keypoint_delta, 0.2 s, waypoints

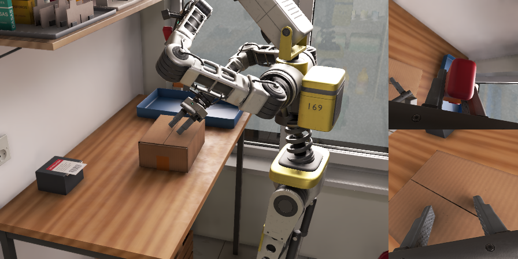R -69 753 1629, -70 61 -37, -46 0 89, 60. L -88 422 1649, -51 61 61, 20 -60 77, 22. Base. Camera 873, 0 42 91, 100 0 0

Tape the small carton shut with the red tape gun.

R500510499503505503504505503 L513513554492524471501495503 B500500500
